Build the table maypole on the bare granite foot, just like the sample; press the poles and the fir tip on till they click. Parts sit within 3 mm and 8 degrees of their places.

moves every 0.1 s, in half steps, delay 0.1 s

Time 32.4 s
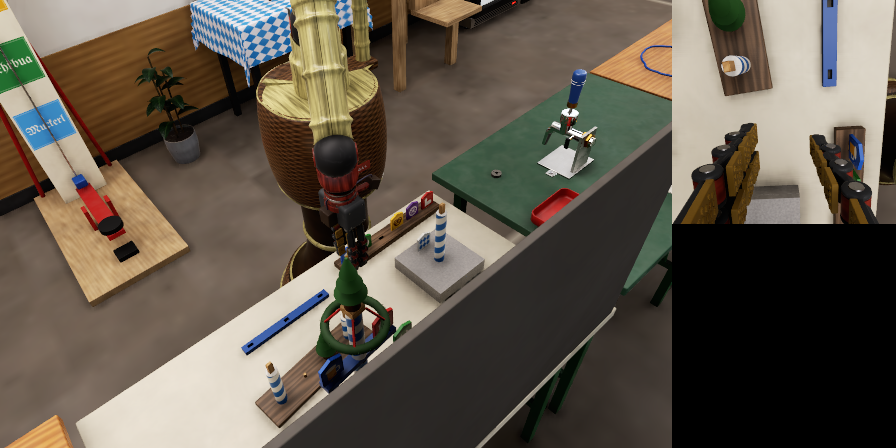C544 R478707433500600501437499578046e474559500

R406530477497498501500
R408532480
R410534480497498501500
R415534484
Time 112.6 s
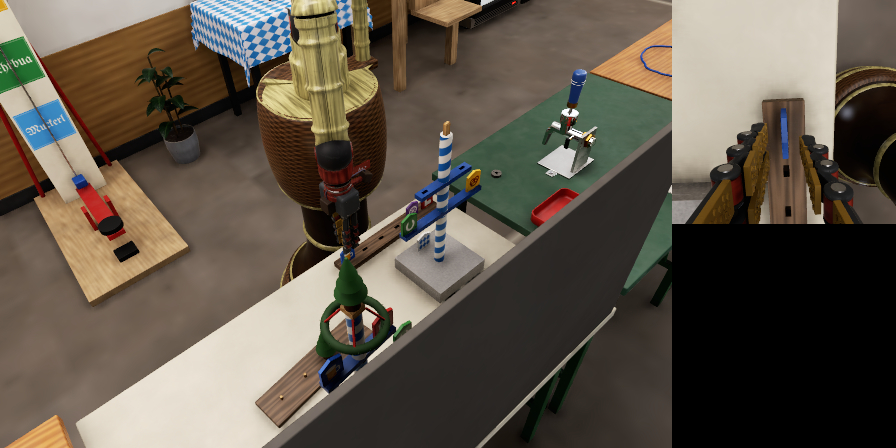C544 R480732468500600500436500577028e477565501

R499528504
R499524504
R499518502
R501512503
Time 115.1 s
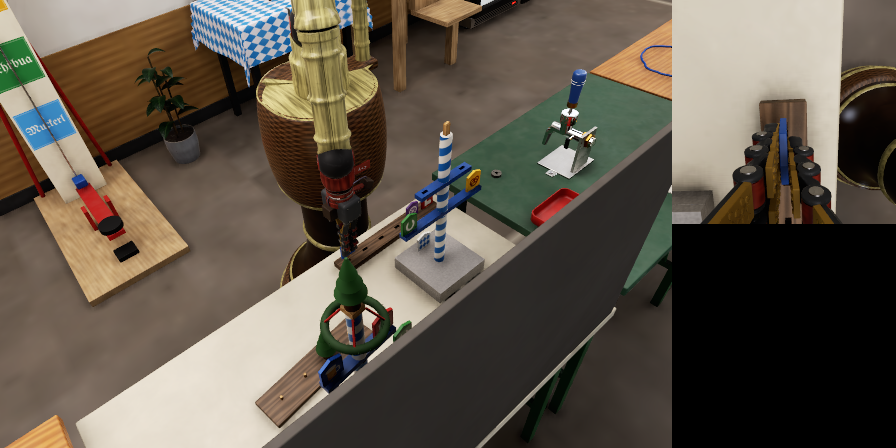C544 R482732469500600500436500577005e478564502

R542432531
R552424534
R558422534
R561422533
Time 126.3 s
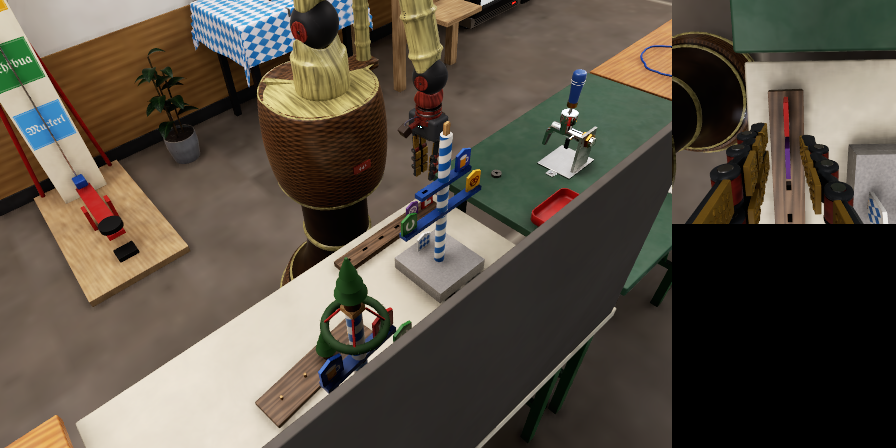C544 R538716516500600500564500423028e510549539

hold
R500504500
R504516499
R504534499
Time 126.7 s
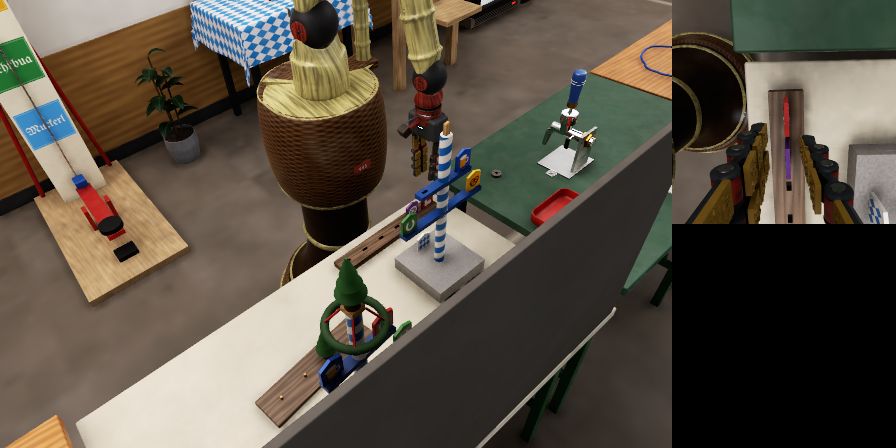C544 R538717516500600500564500423028e512551538

R504548499
R502556501
R500558500
R497548501
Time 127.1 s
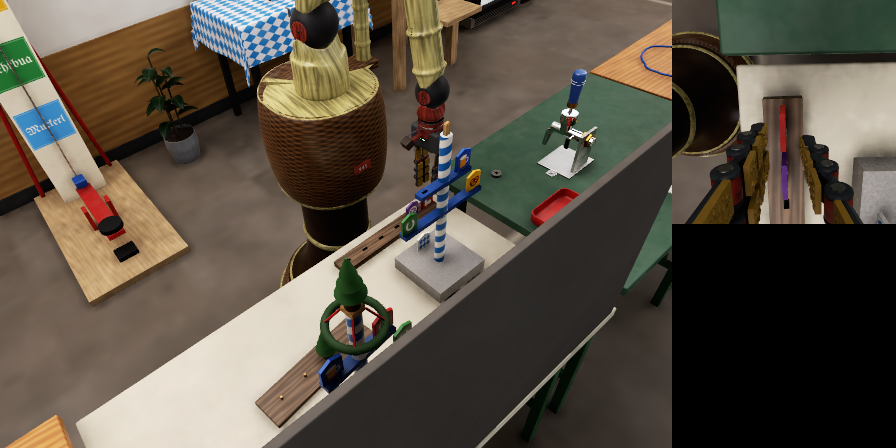C544 R539729516499600500564500423028e520561532

R497534501
R497526501
R497524501
R497520501
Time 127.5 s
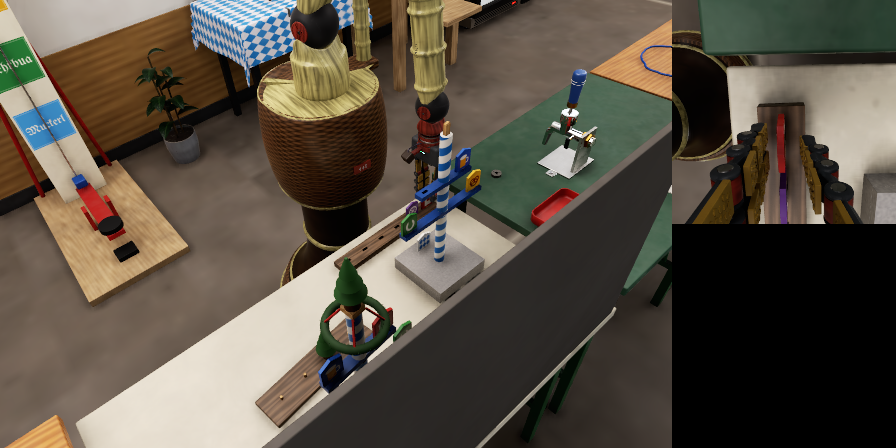C544 R539737516500600500564500423028e524567529

R498514499
hold
hold
R497496501
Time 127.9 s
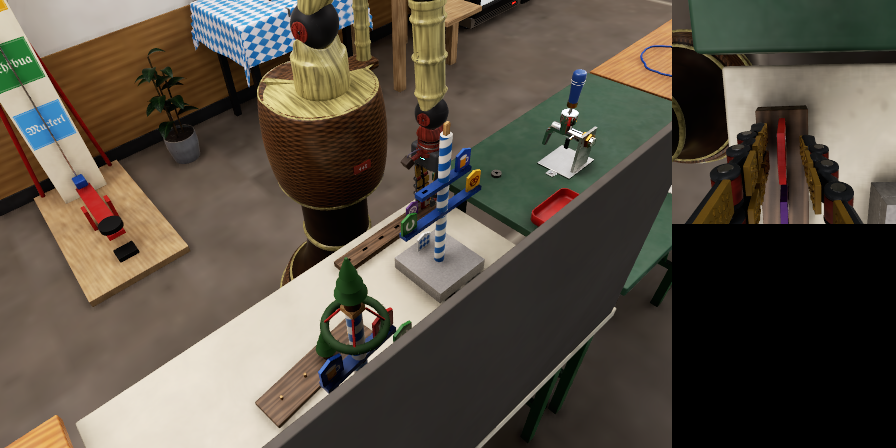C544 R539740516500600500564500423028e525569528

R497498501500500500472
hold
hold
hold
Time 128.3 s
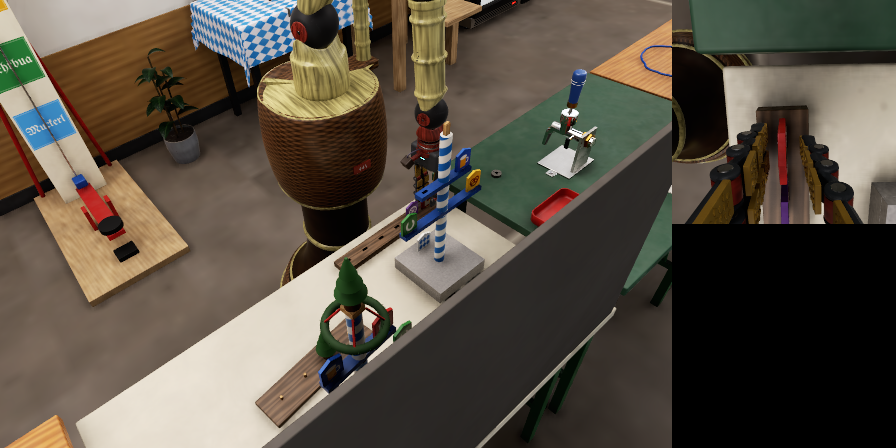C544 R539740516500600500564500423027e525569528

hold
hold
hold
hold
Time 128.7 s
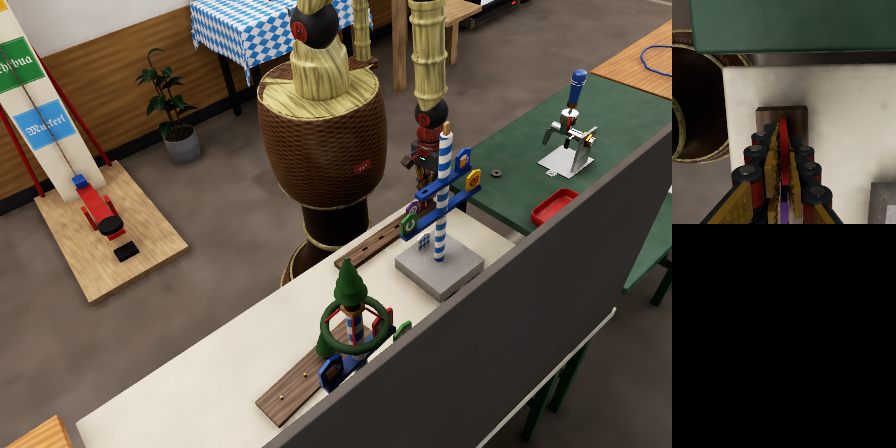C544 R539740516500600500564500423006e525569528

hold
hold
hold
hold
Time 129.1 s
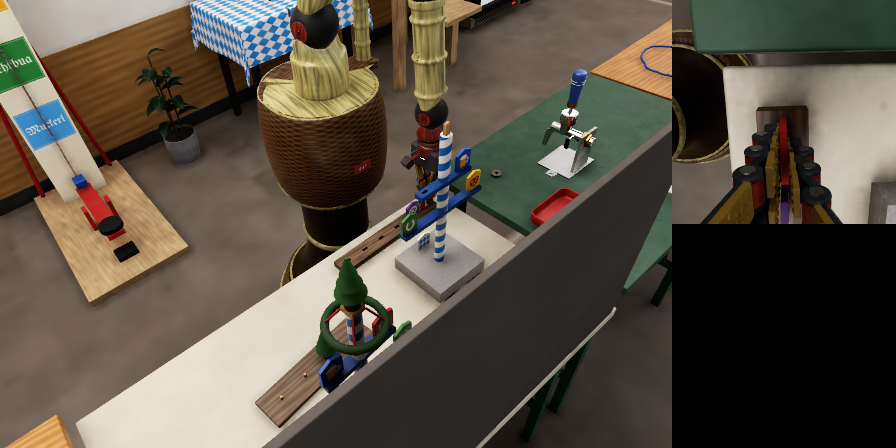C544 R539740516500600500564500423005e525569528

R498488499
R498476499
R496462501
R492450499
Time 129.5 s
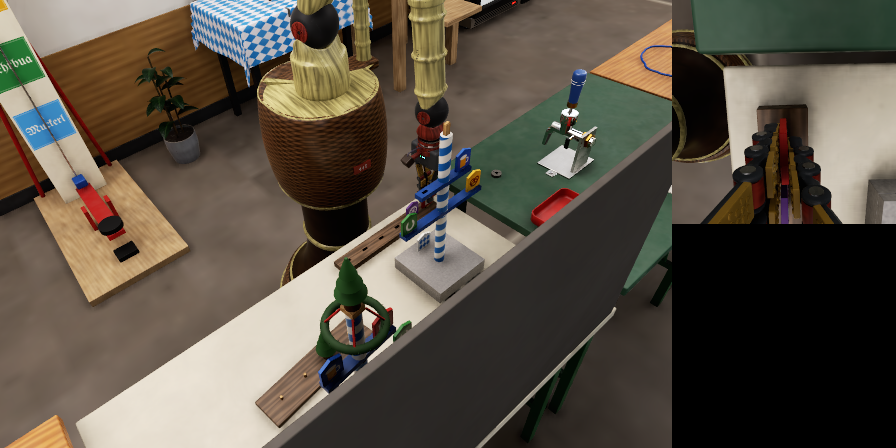C544 R539737515500600500564500423005e523565530

R484430491
R477412482
R467404472
R461404466
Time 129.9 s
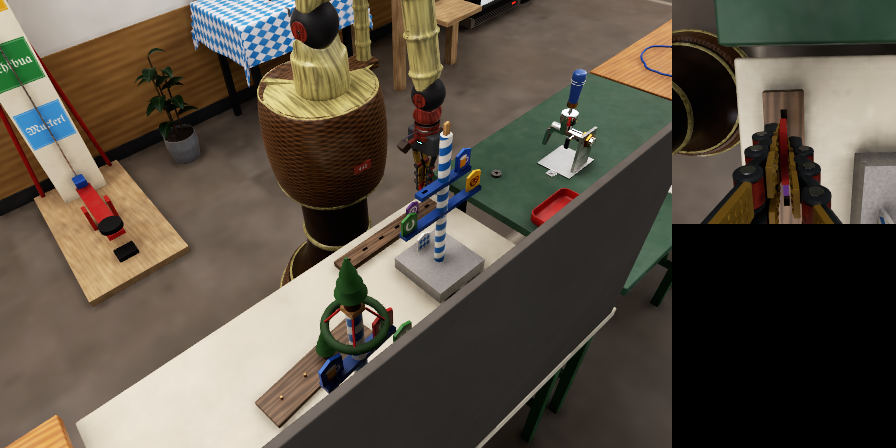C544 R536721513501600499564499423005e510551535

R459406459
R459408453501502503500
R461410447
R465412442
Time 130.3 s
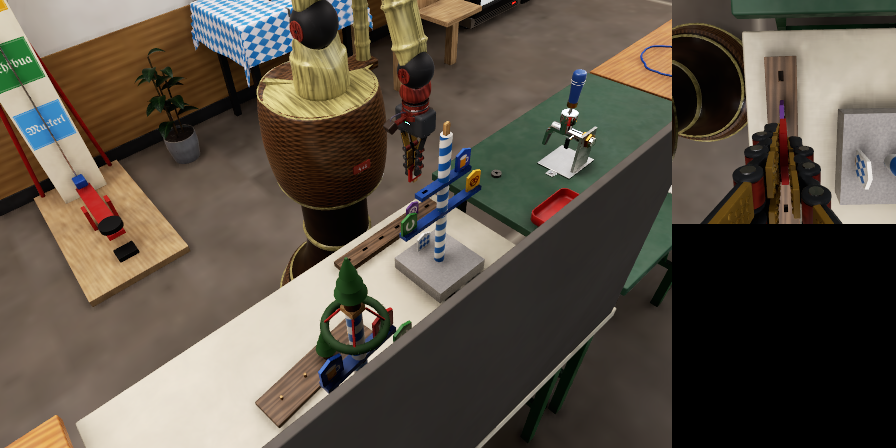C544 R527701504501600500564499423005e494539542

R468414437
R472416432
R478420425
R485422419
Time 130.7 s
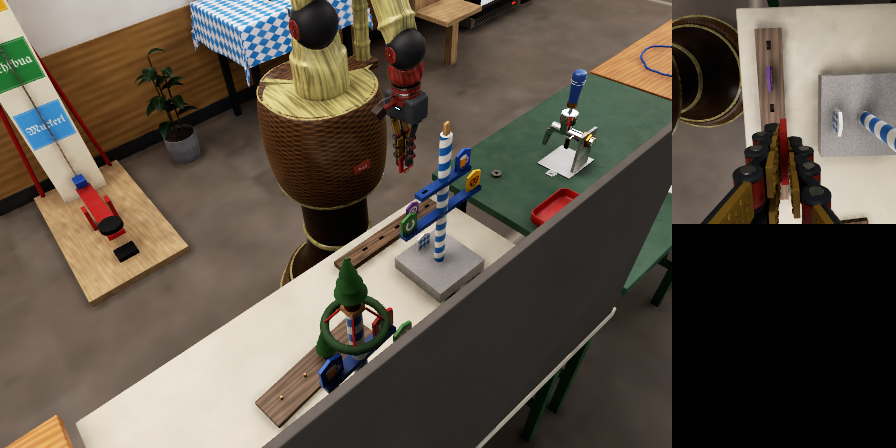C544 R521683490500600500564500423005e485533546

R494428416501500504500
R502434412
R513444411499502502500
R520454416
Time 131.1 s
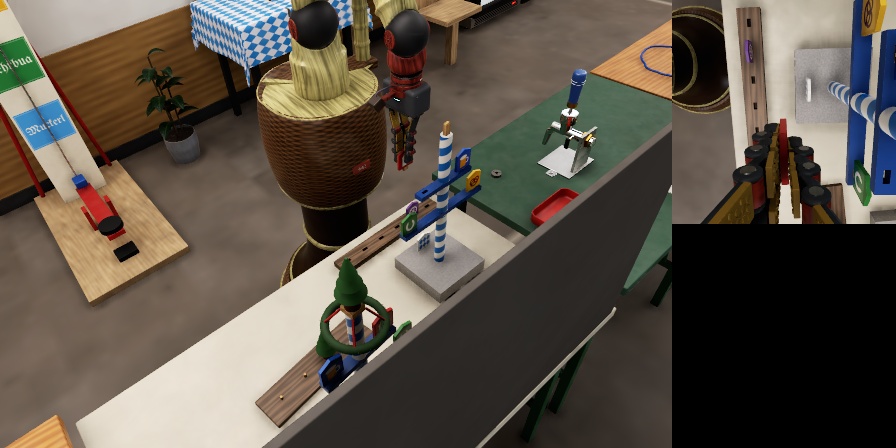C544 R520668471499600501563502423005e486532541

R523468430
R523478444
R516486465
R509490480
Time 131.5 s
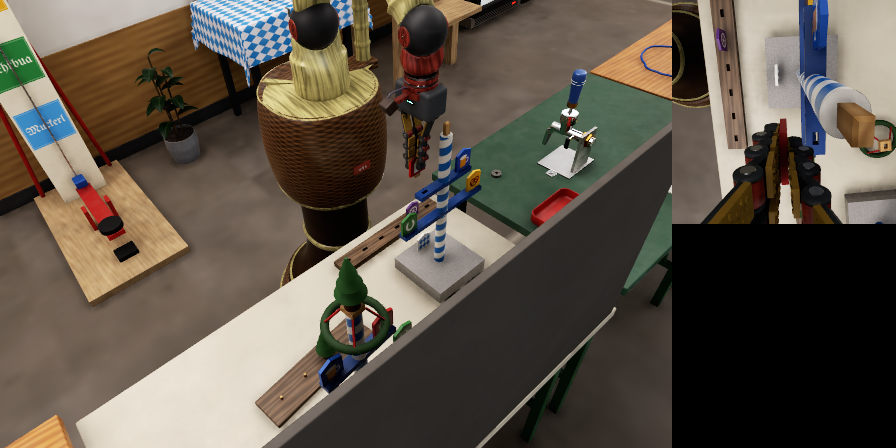C544 R525662457498600501563502422005e489535534

R504494493
hold
R497498501
hold
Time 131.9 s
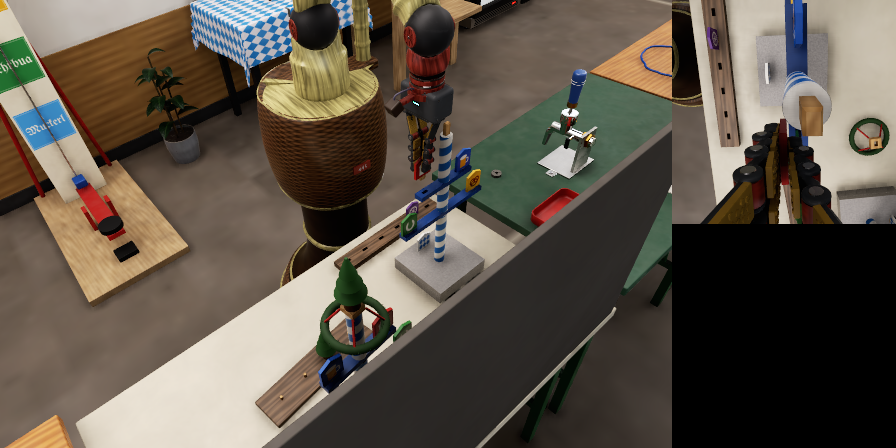C544 R526662455498600500563501422005e489535533

R498498499
R501500492
R503504484
R504510482499502497500
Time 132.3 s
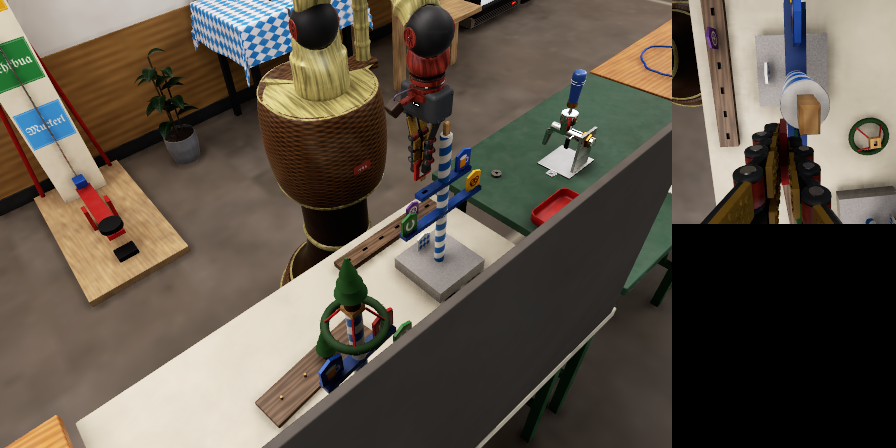C544 R527662454498600500563501422005e490536531

R503516486
R500516494
R498512499
R497508501
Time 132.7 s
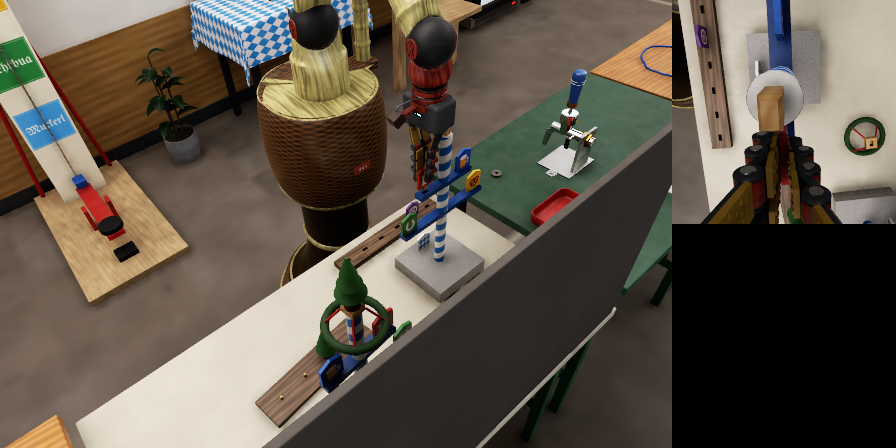C544 R528666451499600500562500422005e491538529

R497510503
R497510501
R499508502
R499504502
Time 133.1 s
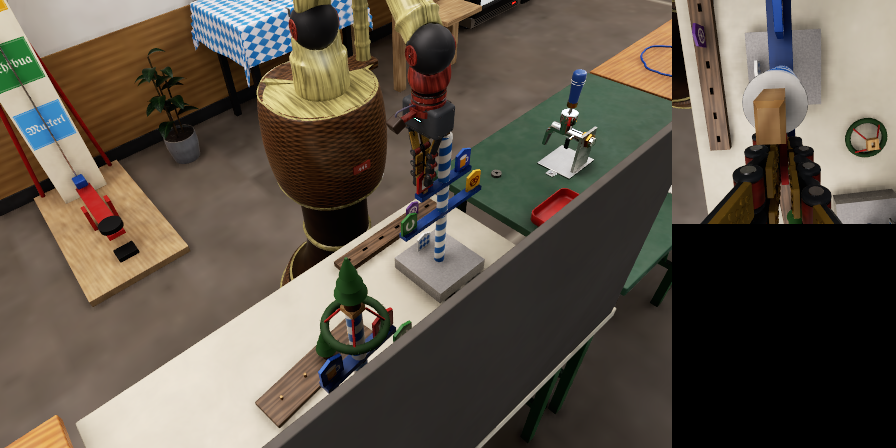C544 R527669451499600500562500422005e491538528

hold
hold
hold
R497496501
R497496501500500500518
